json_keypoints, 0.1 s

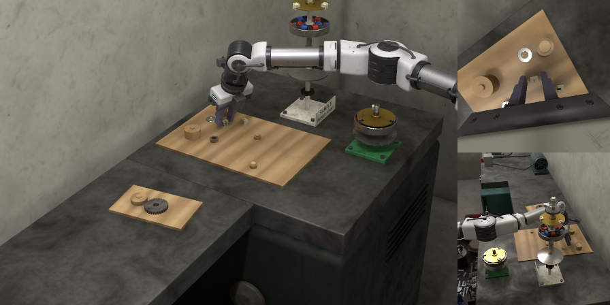R 984 -145 890, 29 -18 -94, -52 -85 0, 29. Base. Camera 306 1463 1856, 33 -79 -52, -93 -37 -3
{"arm": {"points": [949.3, -124.1, 1002.8, 997.2, -124.5, 890.1, 971.5, -166.5, 890.1]}, "base": [0.0, 0.0, 0.000]}

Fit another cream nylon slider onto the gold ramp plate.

{"arm": {"points": [949.4, -124.1, 1002.9, 995.7, -127.0, 890.2, 973.2, -163.9, 890.2]}, "base": [0.0, -0.3, 0.000]}
